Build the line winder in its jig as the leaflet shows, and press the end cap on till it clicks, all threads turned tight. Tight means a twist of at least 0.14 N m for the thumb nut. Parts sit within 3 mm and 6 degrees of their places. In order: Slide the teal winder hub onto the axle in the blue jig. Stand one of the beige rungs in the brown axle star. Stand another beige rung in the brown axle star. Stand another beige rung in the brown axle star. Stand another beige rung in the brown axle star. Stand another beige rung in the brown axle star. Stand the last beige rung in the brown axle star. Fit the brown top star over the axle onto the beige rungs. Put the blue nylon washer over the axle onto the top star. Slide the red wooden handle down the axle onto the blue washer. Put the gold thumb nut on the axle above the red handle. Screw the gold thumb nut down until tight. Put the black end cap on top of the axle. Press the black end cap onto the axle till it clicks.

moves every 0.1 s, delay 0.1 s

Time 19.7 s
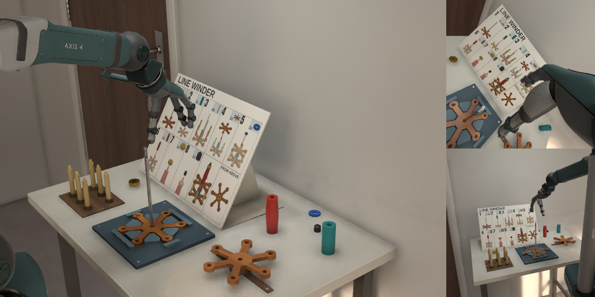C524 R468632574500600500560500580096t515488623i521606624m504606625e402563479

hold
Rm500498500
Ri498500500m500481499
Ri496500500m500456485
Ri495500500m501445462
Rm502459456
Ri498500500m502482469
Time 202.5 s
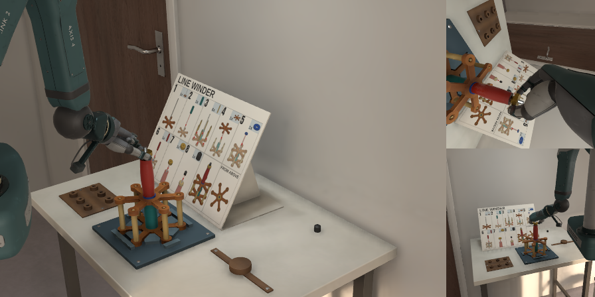C524 R452645573572564525467500594014t515525625i515567626m506543574e419521518

R504497503496513522500t501507498i501494498m500500499
R506496505494525536500t501511497i501490497m500500497
R507494504497534542500t501512497
R507495503501540540500m500500497
R507497501507544536500m500500497
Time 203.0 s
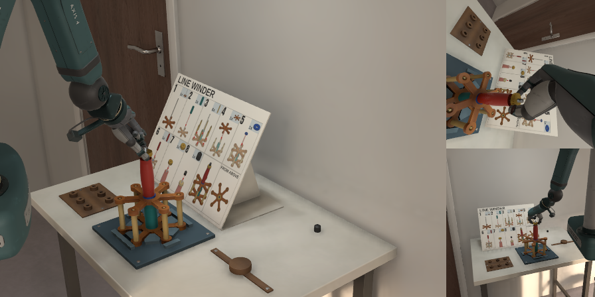C524 R453644574537593499504499600013t514526624i515565625m506543571e417516510

R506498499512546533500t502511497m500500497
R506499497517546529500m500500497
R505500495521546526500
R504501493526544523500m500500497
R502503492532542521500
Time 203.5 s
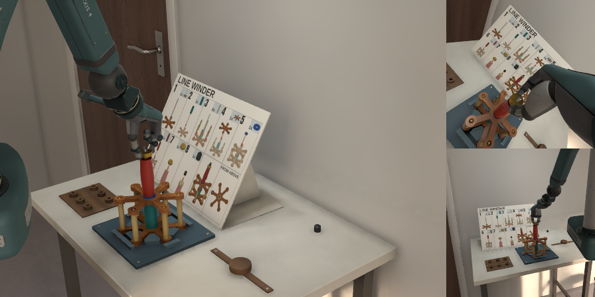C524 R454644574486597517576499565013t514527624i515566625m506544567e420516509

R501505492539538518500m500500497
R500505491541531514500
R500503493528518508500
Rm500501499
R500500499502501501500
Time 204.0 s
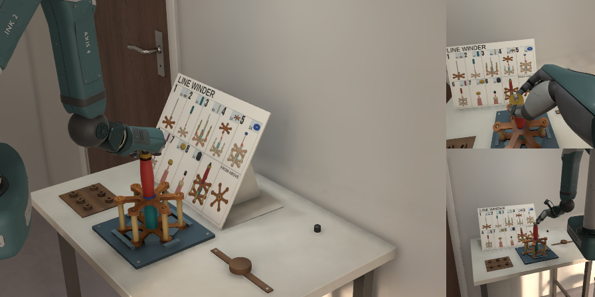C524 R454645572486567573598500519013t514527624i515566625m506544564e428524518

hold
hold
R500500500498499500500t502508498i501493498
R500499501493496498500t500503500i500498500
R501497504478486493500t500499500i500501500
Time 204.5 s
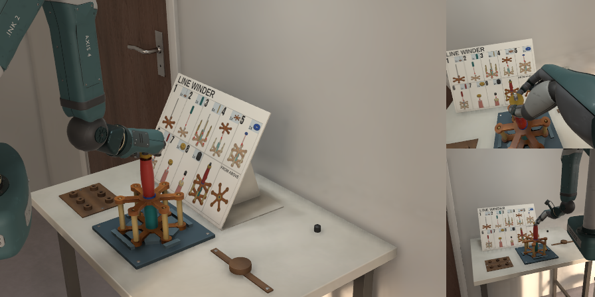C524 R454645572485568572598500520014t515527624i515566625m506544563e427523517

R501495507465475489500t500497500i500503500
R500494508462466484500i500503500
R499496507465460481500
R498498506471457478500t500499500
R496499505476455475500
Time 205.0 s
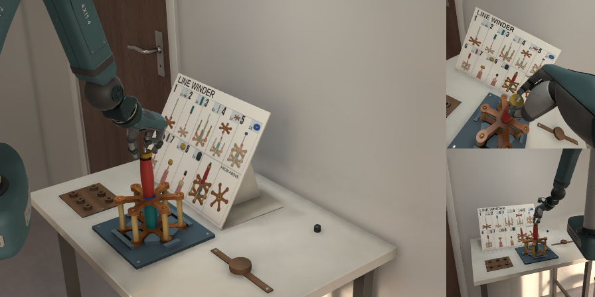C524 R454644573487598516574499567019t515523624i515569625m506544563e420516509

R494499504482454472500i500501500m500500502
R493500502486454469500
R492502500491456466500m500499506
R492503498496458462500m500500506
R492505496502463458500m500500506
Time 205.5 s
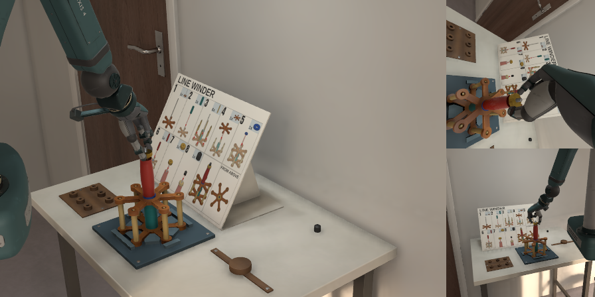C524 R453644574539592500503499600019t515523624i515570625m506544567e417516511

R493506495506469458500m500500505
R495504496505482471500
R498502498502493488500
R500500499m500500501
Rm500500501
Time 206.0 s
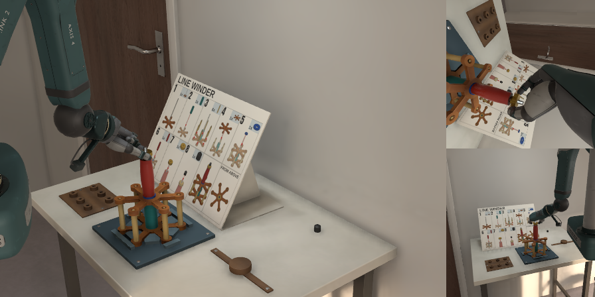C524 R452645573573564526466500594019t515523624i515571625m506543573e419521519

Rt500505500i500495500
R501500500500501501500
R501500500500501502500t500505500i500495500
R501499500499502503500t500501500i500498500
R501499501498504507500t501505499i501495499m500500499
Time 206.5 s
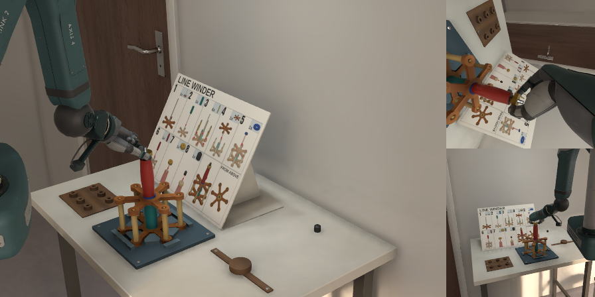C524 R452645573571566524468500595015t515525625i515567626m507543574e419521518

R504498503496514522500t501509498i501491498m500500497
R506496505495526536500t501511497i501489497
R507495504498535542500m500500497
R507496503502540540500t501511497i501489497m500500497
R508497501507543536500m500500497
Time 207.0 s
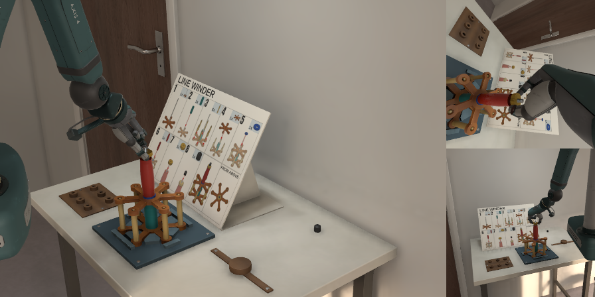C524 R453644574536593499507498600013t515526624i515565625m507544570e417516510

R507498499512545532500m500500497
R506499497517546529500
R505500495522546526500t502512498m500500497
R504501493527545523500
R502503492533542520500m500500497
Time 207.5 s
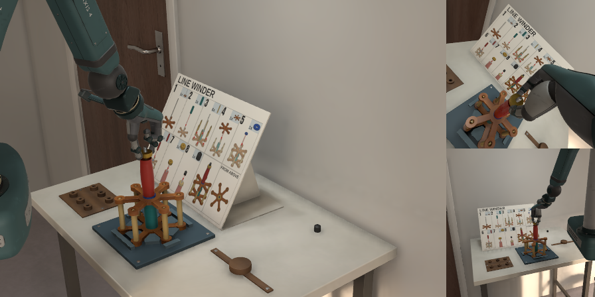C524 R454644574485597519577499564013t513526624i515565625m507544566e420516509

R501505492539537517500
R500506491541530514500
R499504494528518508500i502490497m500501499
R500502497512507503500
R500500499
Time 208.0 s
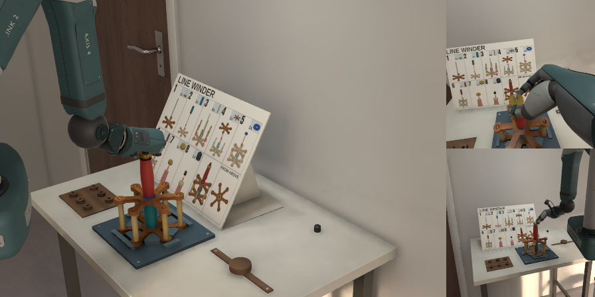C524 R454645572486566574598500518013t515526625i515565625m507544563e428525518

hold
Rt502509498i501492498
R500499500498499500500t500503499i500497499
R500499501493496498500t500499500i500501500
R501497505478486493500t500497500i500503500
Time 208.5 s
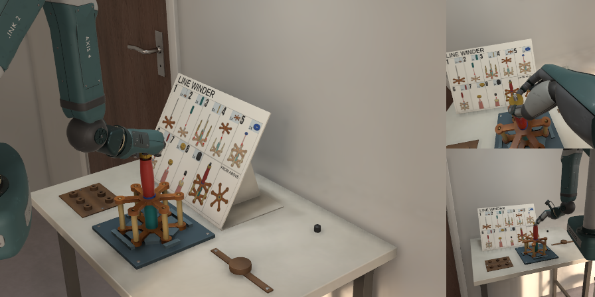C524 R454645572485571569598499522016t515525625i515567625m507545563e427524517

R501495507464475489500t500496500i500504500
R500494508460465484500i500503500
R499496507464460481500
R498498506470456477500i500501500m500499505
R496499505476454475500t501501500m500500506
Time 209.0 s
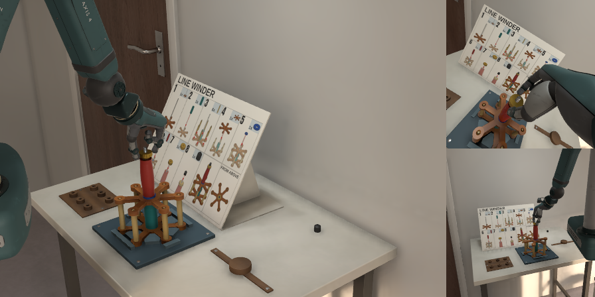C524 R454644574490599511569499572021t514521625i515570625m507544564e420516509

R493499503481453471500m500500506
R492500502486453469500m499500506
R492502500491455465500m499499505
R492504498496458461500
R493506495503463457500m500500502
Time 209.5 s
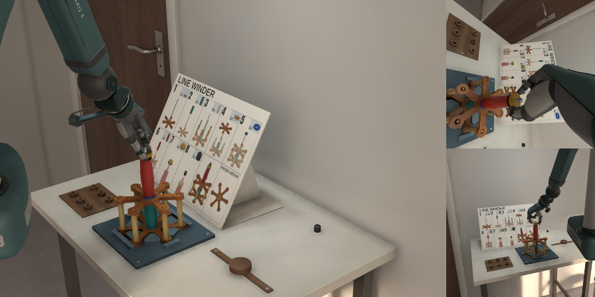C524 R453644574546589504494499600019t515522625i515571625m506543573e417516511

R493506495507469456500
R495504496506482470500
hold
hold
R500500499500500500500
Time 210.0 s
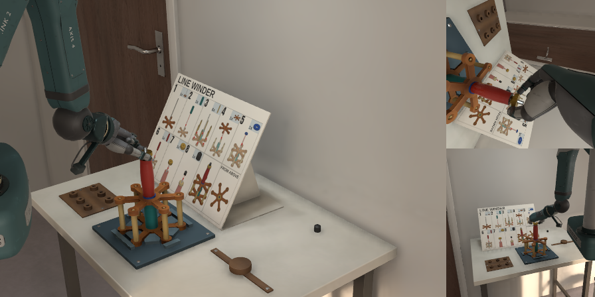C524 R452645573574562527466500594020t515522625i515571625m506543574e419522520

Rt500506500i500496500
R500500500499500501500
R501500500499501502500t500506500i500496500
R501499501499502503500t500500499i500495500
R501499501499504507500t500502499i500499500
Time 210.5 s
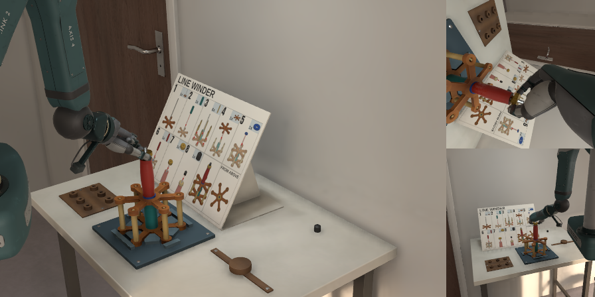C524 R452645573573564526467500594015t515526625i516567626m506543574e419522519

R504497503496513521500t500507499i500496499m500500499
R506496504494523535500t501512498i501493498m500500497
R507494504496532540500t501513497i501491497
R506495504500537539500m500500497
R507496502506541535500m500500497
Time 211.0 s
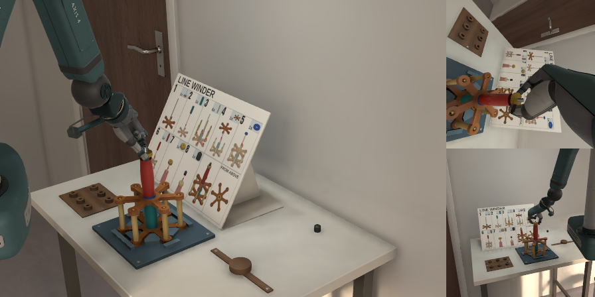C524 R453644574527596496516499599013t515527624i516566625m506544571e417516510

R506497500510543532500m500500497
R506499497514544529500i501491498m500500497
R505500496518544526500
R504500494523543523500t503510498i501490498m500500497
R503502493528541521500
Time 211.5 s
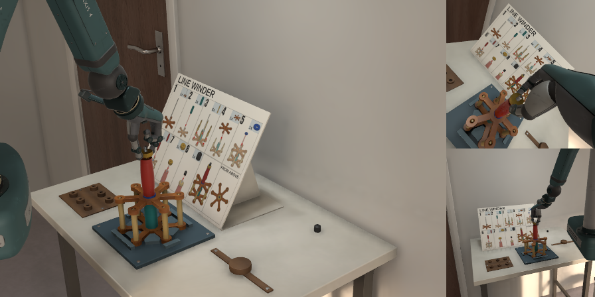C524 R454644573483596524581499559013t514528624i516567625m506544566e420516509

R502503492534538518500m500500497
R501504491536532515500
R500503494525520509500
Rm500501499
hold
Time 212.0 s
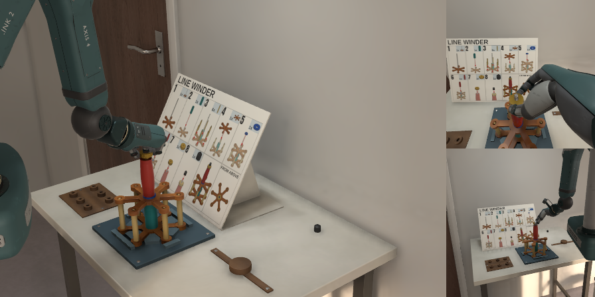C524 R454645573484575565597500525013t515527624i516566625m506544564e425521515

R500499499500500500500
hold
Rt502508498i501493498
R501499500498499500500t501503499i500498499
R501498501493495498500t500499500i500501500
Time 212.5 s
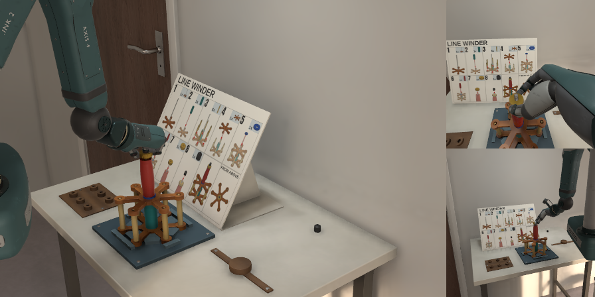C524 R454645572483575564597500525014t514527624i516567625m506545563e425521514

R501495505479483492500t500497500i500503500
R501492508466469485500t500495500i500505500
R499490508463458479500t501494500i500506500m500499505
R497492507467453476500i500504500m500500506
R495494505474451473500t501498500m500500506
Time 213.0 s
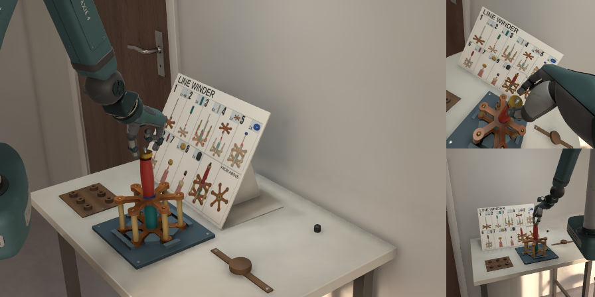C524 R454642574490599511569498573023t515520625i515573625m506544567e419515507

R494496504480450469500t500501500m500500506
R492497501486450465500t500501500m500499505
R492498499491454464500
R494499499495471476500
R497500500498488490500
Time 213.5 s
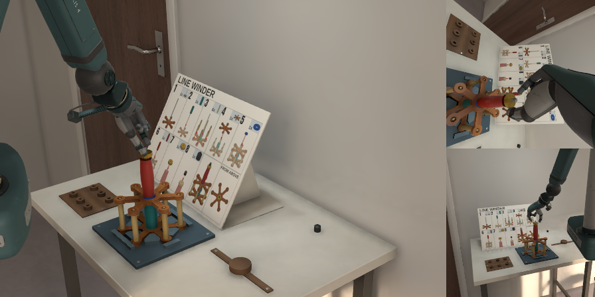C524 R453640574544590502496500600023t515520625i516573625m506543574e415514508

hold
hold
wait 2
Rt500499500i500502501m500500501
Rt500492501i501510502m499501512
Rt500481501i504519501m499510532
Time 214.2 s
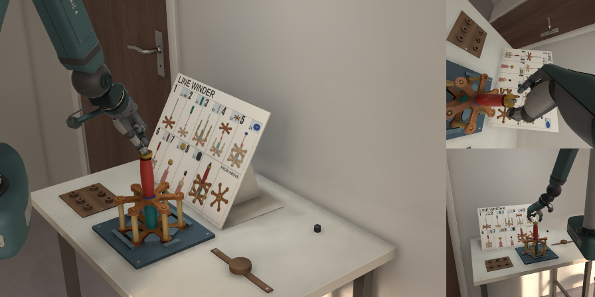C524 R453641574544590502496500600026t515518625i516577626m506543577e415514508

Rt500474500i507526499m499538547
Rt500476497i503521497m500560537
Ri505513497m501552518
Rm501527502
Rm501510500
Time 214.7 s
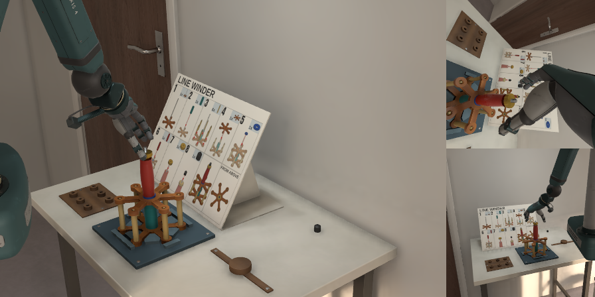C524 R453641574544590502496500600096t515489623i523602626m506603625e415514508

Rt500498500i501504499m501504500
hold
hold
R500504499t500511502i500494501m500494500
R500508499t500512502i500488501m500488500
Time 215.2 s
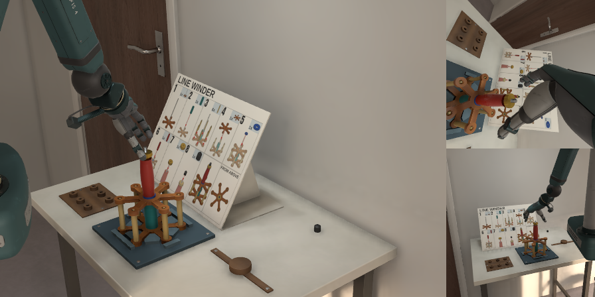C524 R453641574544590502496500600096t515490624i524604625m507605626e415514508

R501510499t500513501i500487501
R501509499t500511500i500490500m500489500
R500506499t500510500i500490500m500489500
Rt500510500i500490500m500488500
Rt500511500i500490500m500488500
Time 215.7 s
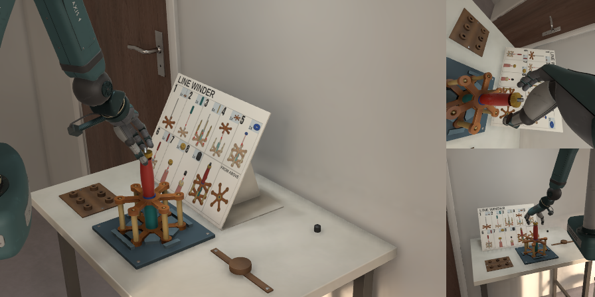C524 R453645573544590502496500600062t515508625i524584626m507586626e417516511

Rt500510500i500489500m500488500
Rt500509500i500495500m500494500
Rt500502500i500495500m500495500
Rt500503500
Rt500511500i500487500m500487500
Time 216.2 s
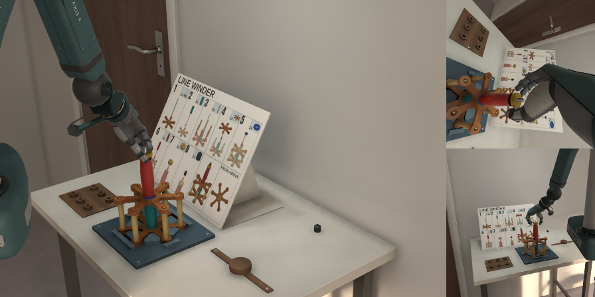C524 R453645573544590502496500600041t515518625i524574626m507574626e417516511

Rt500512500i500493500
Rt500507499i500492499m500494499
Rt500502499m500498499
Rt501511497i499492498m499494497
Rt502521494i498488497m499489496
Rt503528490i498485495m499487494
hold
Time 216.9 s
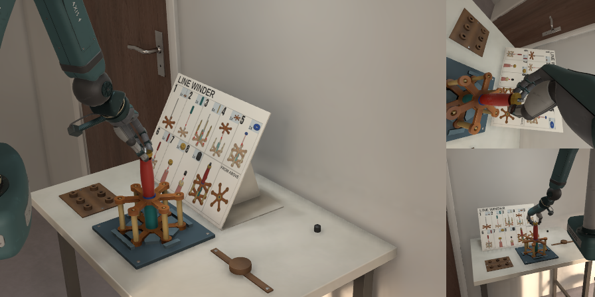C524 R453645573544590502496500600022t516527624i524564626m506565625e417516511

R501499500501505504500m500487495
R502499501501513512500t502526491
R503498501502520517500t501525491m500488495
R504498501503523519500t502523492i497487496
R504499501505524518500t504521493i497489496m499490496
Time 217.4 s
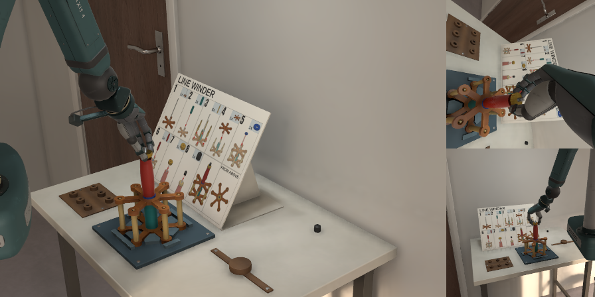C524 R453645574524597495520500598021t513528624i525563625m507564625e418516510

R504499500506524517500t505520494i497490497m499491497
R504499499507524515500t506519494
R504499498508524515500t507519495i498491498
R503499498509525514500t508519495m500492497
R503500497511525514500t509518495
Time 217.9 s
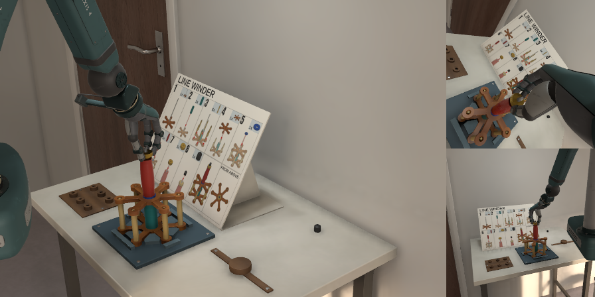C524 R453645574495600503559500581021t511527624i524563626m506564625e419516509

R503500497512524512500t509518495i498492497
R503501496514524512500t510517496i498493498m499492498
R502501496512519509500m499492498
R502501497506510505500t511517496
Ri498492497
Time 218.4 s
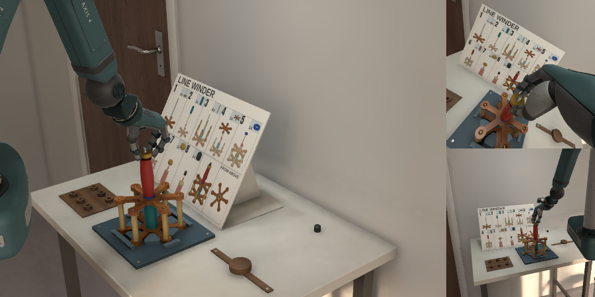C524 R453645573483595525582500557022t511527624i524564626m506565625e420516509

Rt511516496
Rt512515496m500492497
Rt512516496
Rt512518495i498491497m500491497
R501500500t506509499i499495499m499495499
R501500500500500500500t499500500i500499500m499500500
R501500500499498499500t499498500i500502500m500502500
R501500500497497499500t500497500i500504500m500504500
R500500501493490495500t502493500i500510500m500508500
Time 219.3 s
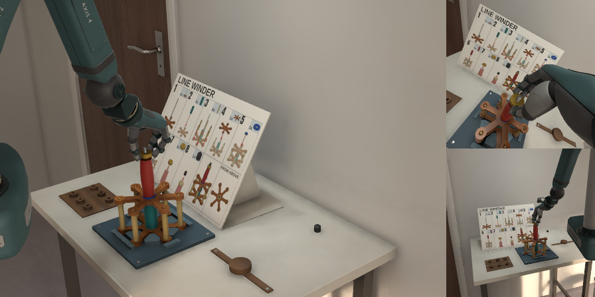C524 R454645573483596523581500559027t511524624i524566626m506567625e420516509

R499499503487478488500t503493500
R497499503484468482500t503497500i500505500m500504500
R496499503484464480500i500501499
R495500502486463478500
R495500502489464476500t501501500
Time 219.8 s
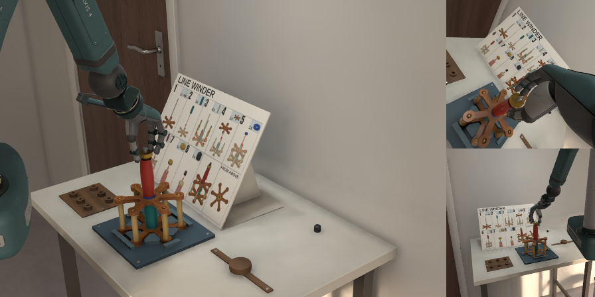C524 R453645573504600498546500589039t514519624i524573626m506574626e418516510

R496500501493472480500
R498500500497485489500
hold
hold
hold
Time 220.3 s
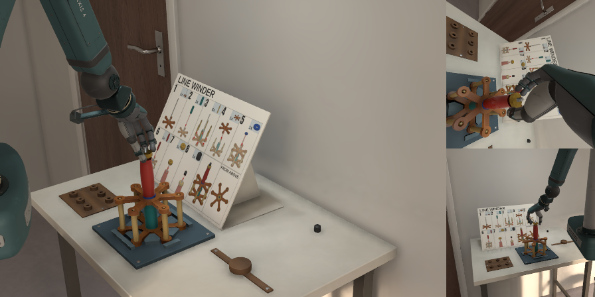C524 R453645574528596496515500599039t515520624i524574625m506574626e417516510

hold
R499500500
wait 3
Rt500511500i500489500m500489500
Rt501507499i500497500m500496499
Rt500504500i500497500m500496500
Rt500499500i500495500m500495500
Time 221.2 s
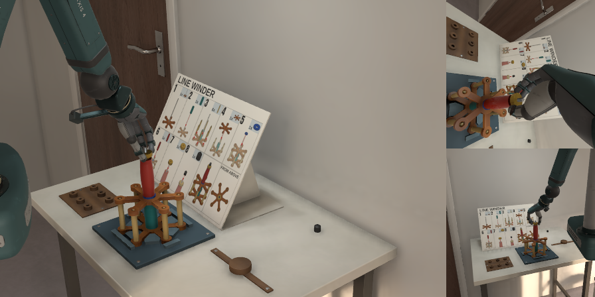C524 R453645574528596496515500599028t515525624i524569625m506568625e417516510

Ri500496500m500495500
Ri500495500m500495500
Rt501510498i499497499m500497498
Rt502521494i498493497m500493496
Rt503530490i498488496m499488494
Rt503528490
R501499500501505504500i498487496m499487495
R502499500503514510500
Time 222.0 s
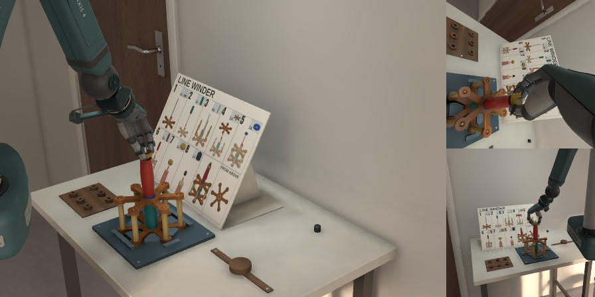C524 R453645574527596496515500599021t515528624i524564625m505564625e417516510

R503499500505521515500
R504499499506524516500
R505499498507524515500t507524492i498490497m500487495
R504500498508524515500t509523493m500488495
R504500497510524514500t511522493i499491497
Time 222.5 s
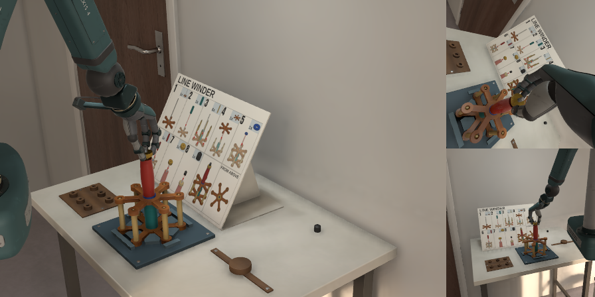C524 R453645574499600501554500584020t508528624i524563625m505564625e419516509

R504500497511525513500t512520494i499492497m500490496
R503500497509519510500
R502500497505510505500t511519495
Rt510519494i498493498
Rt511520494i498492498
